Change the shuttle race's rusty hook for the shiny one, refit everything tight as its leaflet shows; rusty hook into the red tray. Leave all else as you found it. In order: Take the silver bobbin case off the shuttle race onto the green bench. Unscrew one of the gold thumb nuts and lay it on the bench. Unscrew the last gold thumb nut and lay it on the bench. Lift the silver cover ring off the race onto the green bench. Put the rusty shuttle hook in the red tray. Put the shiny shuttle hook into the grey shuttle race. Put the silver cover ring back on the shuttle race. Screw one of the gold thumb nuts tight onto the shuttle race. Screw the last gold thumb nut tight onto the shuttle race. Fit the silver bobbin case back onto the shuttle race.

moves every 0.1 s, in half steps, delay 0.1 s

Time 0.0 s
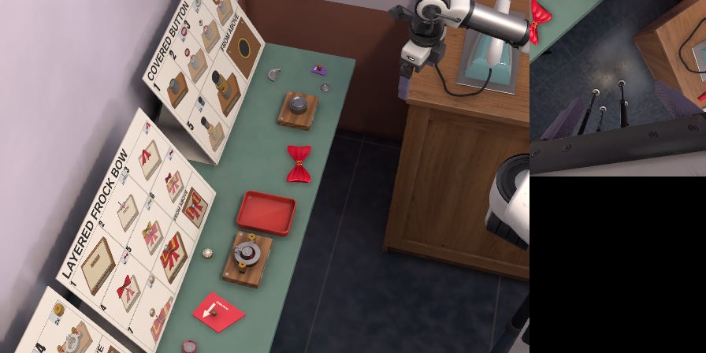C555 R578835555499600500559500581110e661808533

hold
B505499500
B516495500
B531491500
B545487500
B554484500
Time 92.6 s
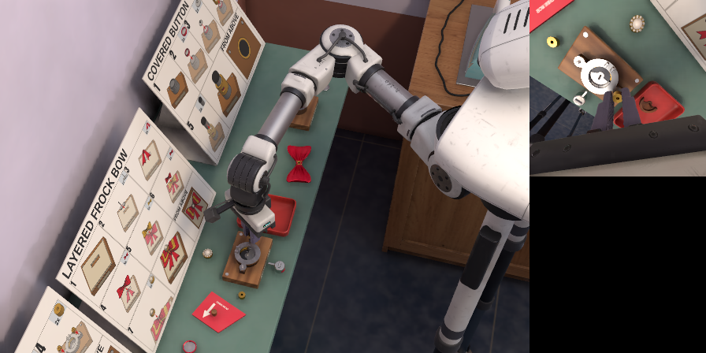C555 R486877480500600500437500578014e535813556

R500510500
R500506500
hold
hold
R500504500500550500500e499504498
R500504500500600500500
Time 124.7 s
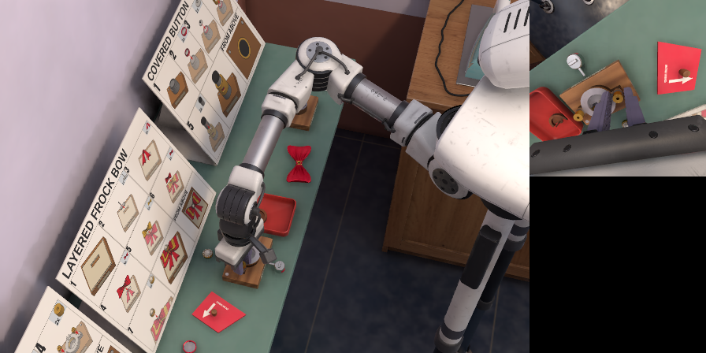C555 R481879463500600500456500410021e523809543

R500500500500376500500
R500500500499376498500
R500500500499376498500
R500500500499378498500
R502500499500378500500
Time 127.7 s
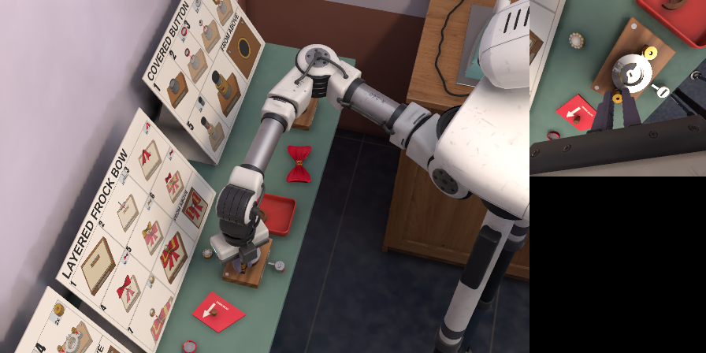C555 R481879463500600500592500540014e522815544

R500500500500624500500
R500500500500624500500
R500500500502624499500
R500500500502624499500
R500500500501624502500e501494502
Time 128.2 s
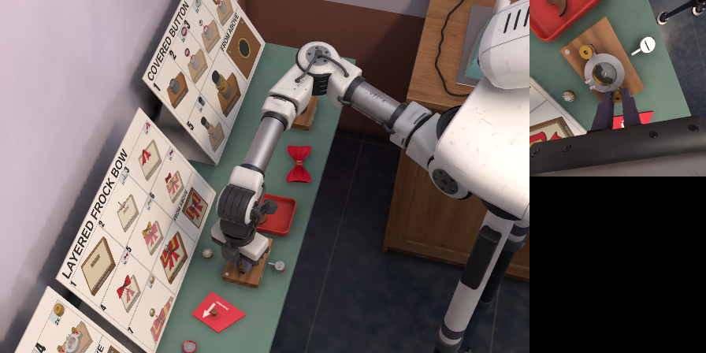C555 R481879463500600500576500435014e522812543

R500500500501622502500
R500500500501622502500
R500500500500624500500
R500500500502624499500
R501500502502624499500
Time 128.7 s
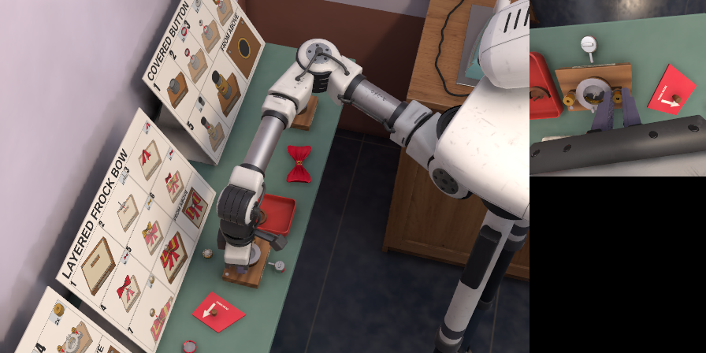C555 R481879463500600500476500403014e523810543

R500500500501624502500
R500500500501624502500
R500500500502616499514
R500500500502574499507
R500500500500530500500
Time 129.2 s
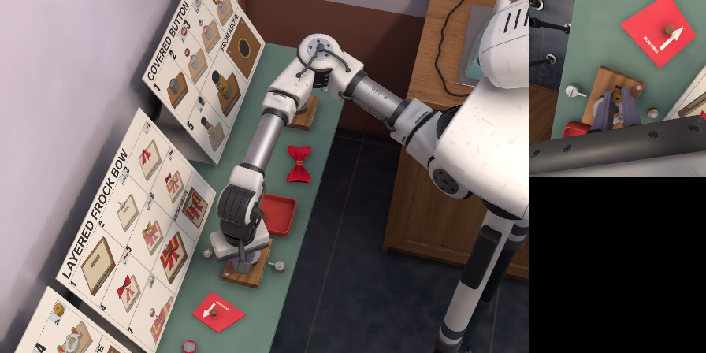C555 R481879463500600500403500476014e523805542

hold
hold
hold
hold
hold
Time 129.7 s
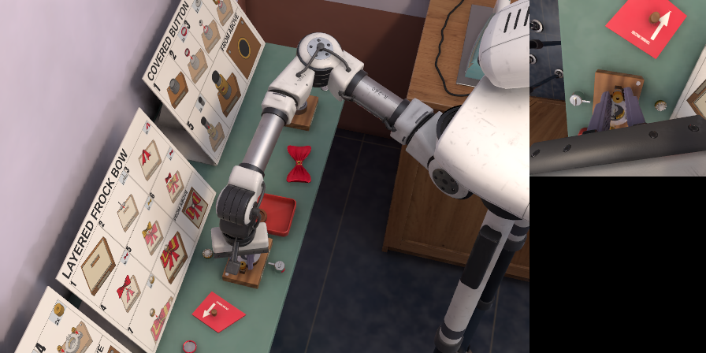C555 R481879463500600500401500489021e523805542

R501500502500450500500e500514503
R501500502500400500500
R500500500500378500500
R500500500500378500500
R502500499499376498500
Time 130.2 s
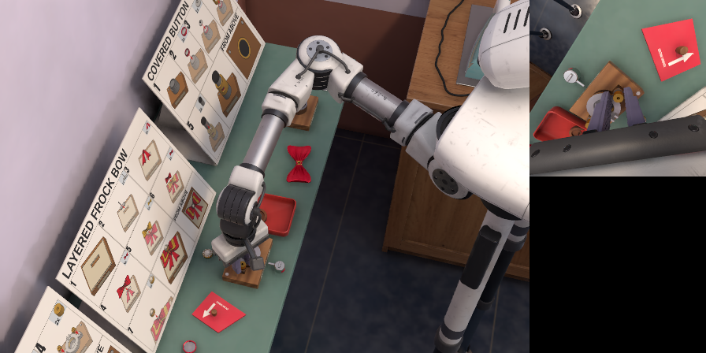C555 R481879463500600500429500430021e523808543

R500500500499376498500
R500500500500376500500
R500500500500376500500
R500500500500376500500
R500500500499376498500
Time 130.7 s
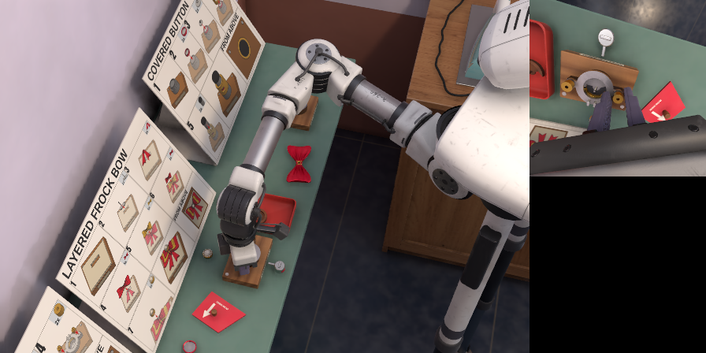C555 R482879463500600500531500405021e522810543

R500502500499376498500
R500500500499376498500
R500500500497376500500
R500500500498378501500e501518504
R500500500500378500500
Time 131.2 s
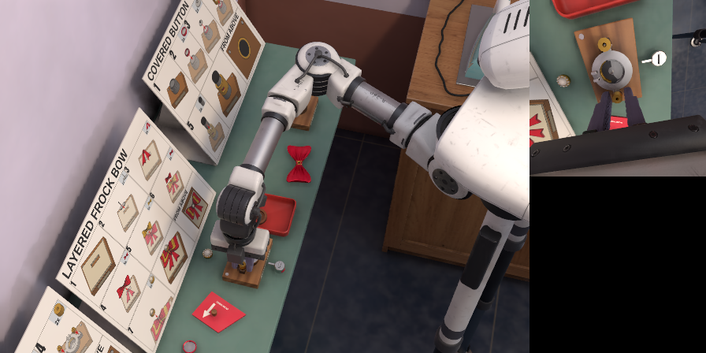C555 R482879463500600500599500486021e522813544

R500500500500376500500
R500500500499376498500
R500500500499376498500
R500500500500376500500
R499500498500376500500
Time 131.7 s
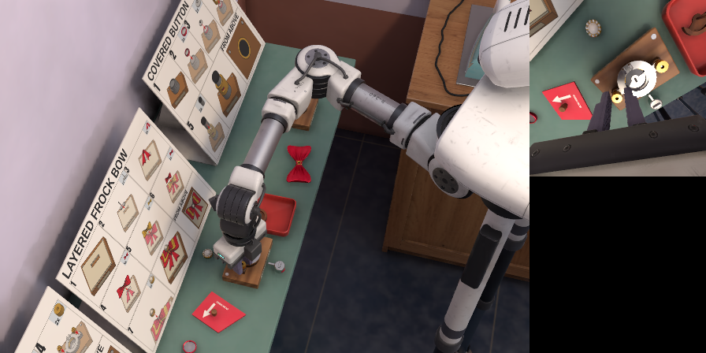C555 R482879463500600500557500582021e522816544

R500500500500376500500
R500500500500384500479e499512498
R500500500500426500500
hold
R500500500500496500500
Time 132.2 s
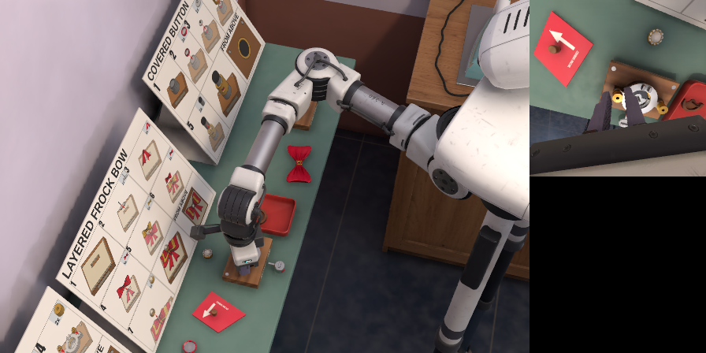C555 R481879463500600500473500596015e522818544

R500500500
hold
R500500500500508500500
R500500500500548500500
R500500500500594500500
R500500500500618500500
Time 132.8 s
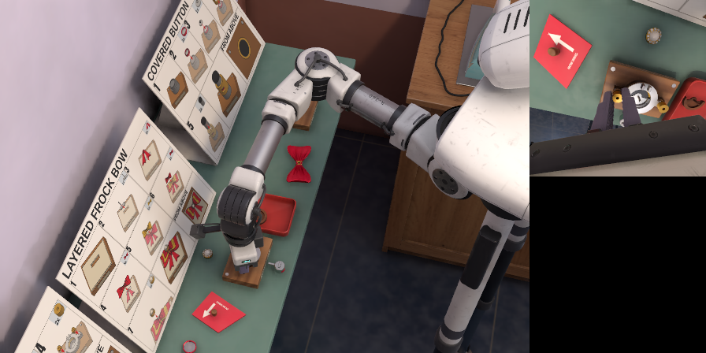C555 R481879463500600500485500599014e522817544

R500500500500624500500
R500500500500624500500
R500500500500624500500
R501500502503624500500e500496500
R501500502503624500500
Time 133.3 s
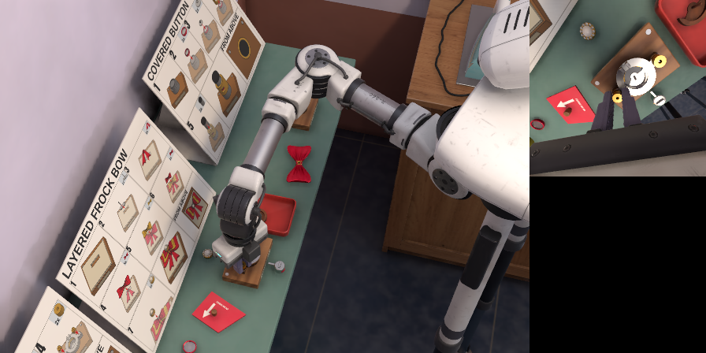C555 R481879463500600500574500568014e522815544

R501500502500624500500
R501500502500624500500
R501500502502624499500
R501500502502624499500
R501500502503622500500e500492500
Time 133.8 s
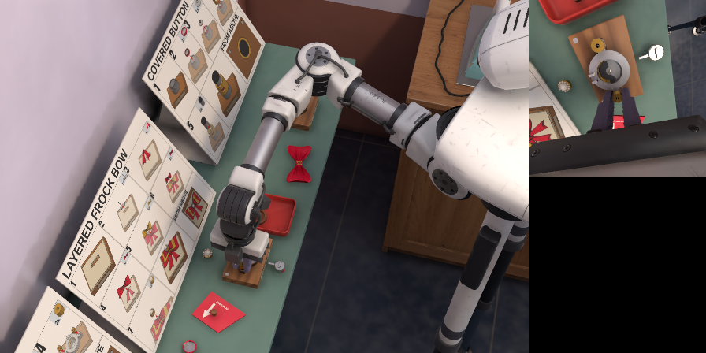C555 R481879463500600499589500454014e523813544

R501500502503622500500
R503500500502624499500
R503500500502624499500
R503500500502624499500
R503500500503624500500
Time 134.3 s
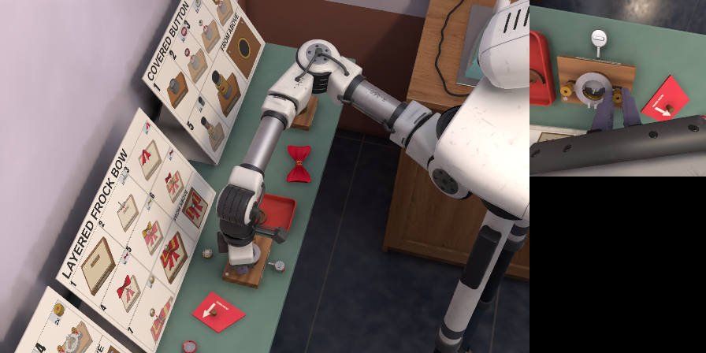C555 R481879463500600500498500400014e523811543

R503500500503624500500e499488496
R503500500502624499500
R503500500500624500500
R503500500500614500515
R502500499500574500507
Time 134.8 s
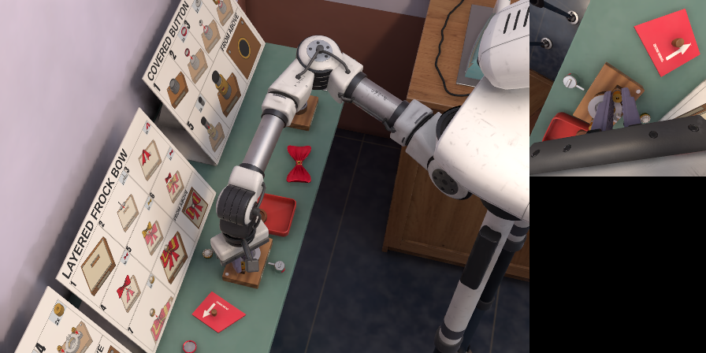C555 R481879463500600500410500457014e523807543

hold
hold
R500500500500500500500
hold
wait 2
R500500500500450500500
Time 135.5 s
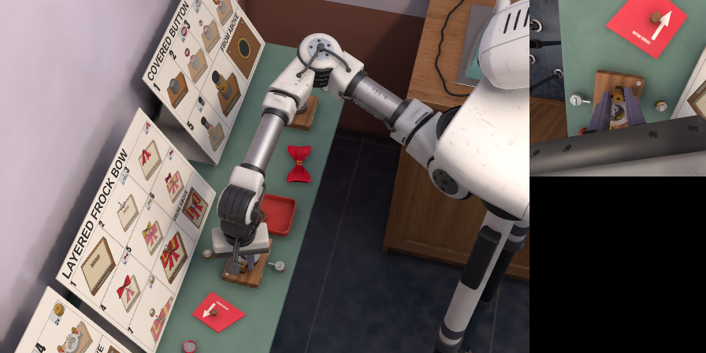C555 R481879463500600500401500489021e523805542

R500500500500402500500
R500500500499378498500
R500500500499376498500e498522504
R500500500500376500500
R500500500500376500500
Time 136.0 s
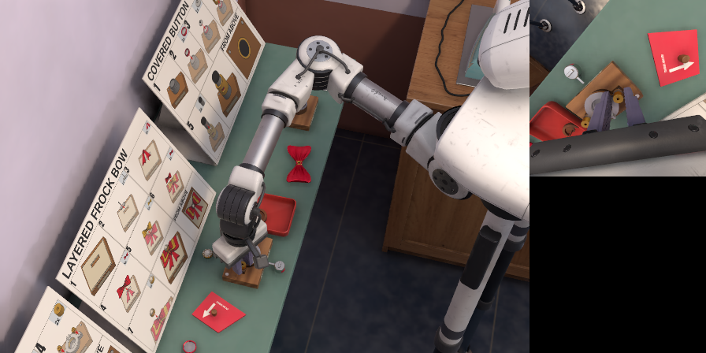C555 R481879463500600500437500422021e523808543

R500500500500376500500
R500500500500376500500
R500500500500376500500
R500500500499376498500
R500500500499376498500
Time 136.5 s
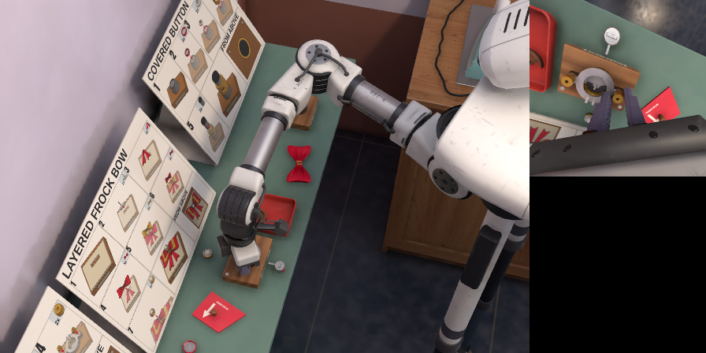C555 R481879463500600500531500405021e522811543

R500500500499378498500
R500500500500378500500e501516504
R500500500498376501500
R500500500499376498500
R500500500499376498500
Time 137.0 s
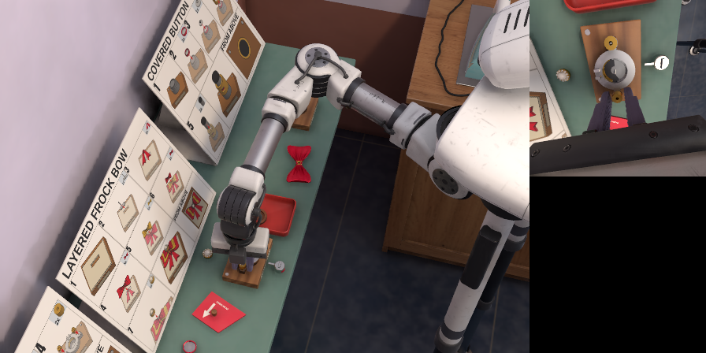C555 R481879463500600500600500496021e522815544

R500500500500376500500
R500500500500376500500
R500500500500376500500
R500500500499376498500
R500500500499376498500
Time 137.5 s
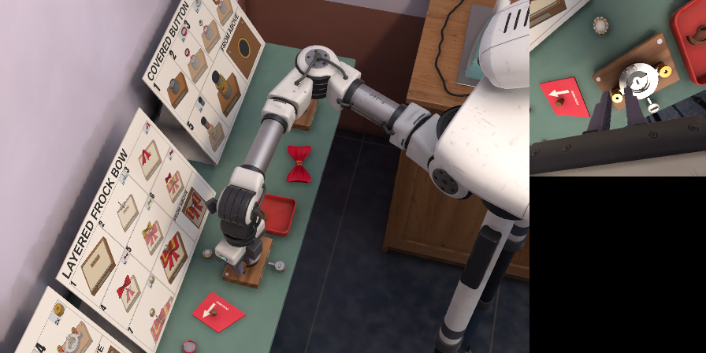C555 R481879463500600500548500588021e522816544

R500500500500386500479
R500500500500426500500
R500500500500470500500
hold
hold
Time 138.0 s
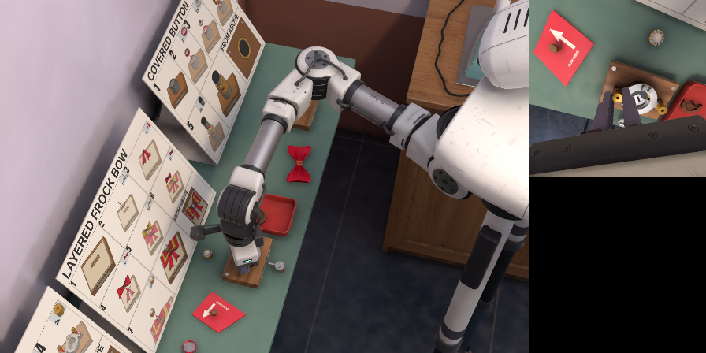C555 R482879463500600500472500596014e522817544

hold
R500500500500508500500
R500500500500546500500e500504500
R500502500500590500500
R500502500501612502500
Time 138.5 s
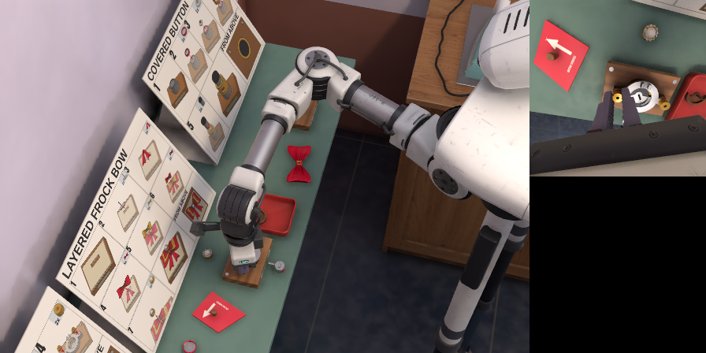C555 R482879463500600500494500600014e522817544

R498502501501616502500
R498502501500618500500
R498502501500618500500e500498500
R498502501500618500500
R500502503502618499500
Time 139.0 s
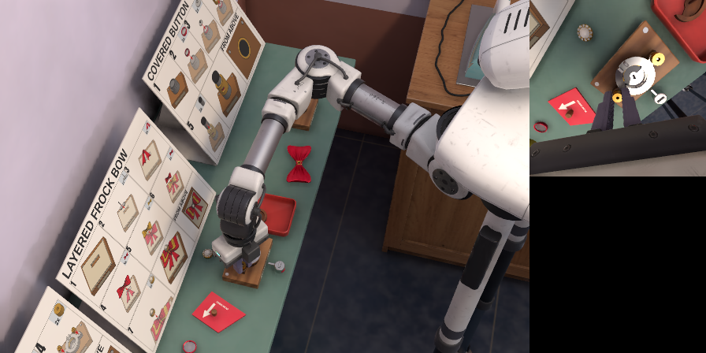C555 R481879463500600500583500556014e522816544

R500502503502618499500
R501502502503616500500
R501502502503616500500
R501502502503618500500e500496500
R501502502500618500500
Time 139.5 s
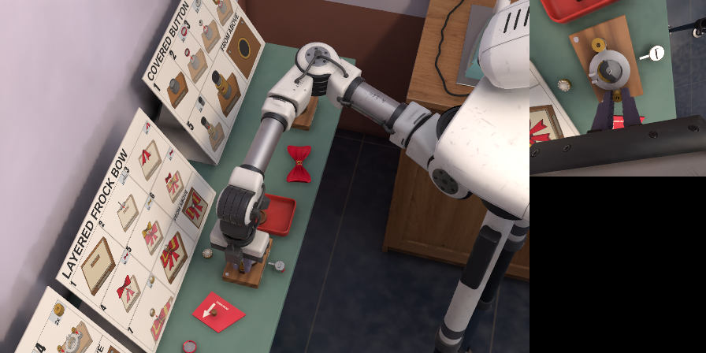C555 R481879463500600500590500456014e522813543

R501502502500618500500
R501502502502616499500
R501502502502616499500
R503502500502618499500
R503502500503618500500e500492500
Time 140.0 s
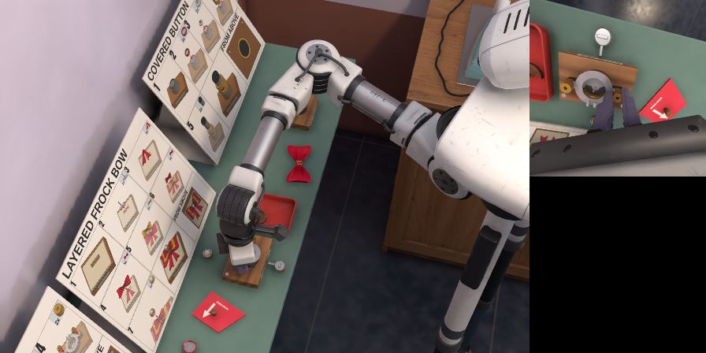C555 R481879463500600499506499400014e523811543

R503502500503618500500
R503502500502616499500
R503502500502616499500
R503502500502614499500
R502502499500600500500
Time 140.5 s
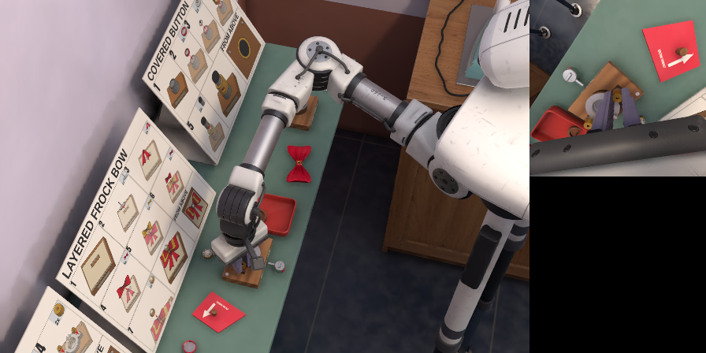C555 R481879463500600500417500445014e523808543

R500502500500578500500
R501502502500546500500
hold
hold
hold
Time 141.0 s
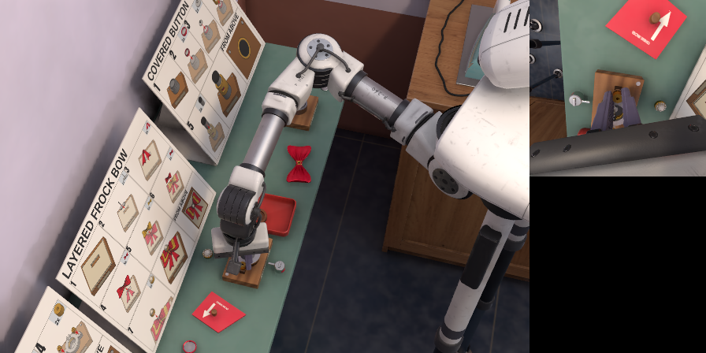C555 R481879463499600500401499489014e523806543

R500500500
hold
hold
hold
R500500500500500500515
R500500500500500500510
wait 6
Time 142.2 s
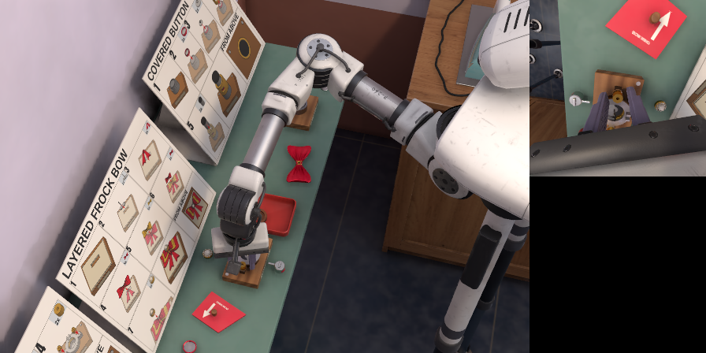C555 R481879463500600500401499489029e523806543

hold
hold
hold
hold
R501486502
R503474500502492499507
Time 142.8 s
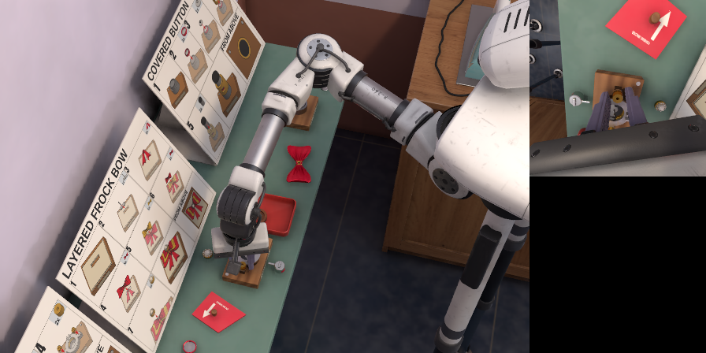C555 R481879463500600500401500489024e523806542

R506478501502452499500
R511488501500408500500
R517496505499386498500
R519498505499380498500
R522498505499380498500
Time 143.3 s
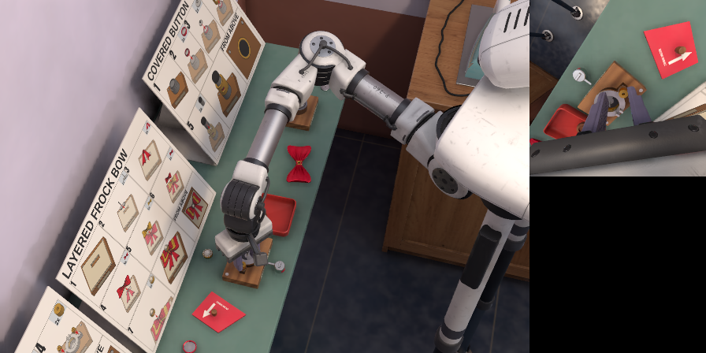C555 R484875464500600500427500431031e524805544

R524498504500380500500
R524500504500378500500
R524502504500378500500e507522512
R524502504499380498500
R524502504499380498500
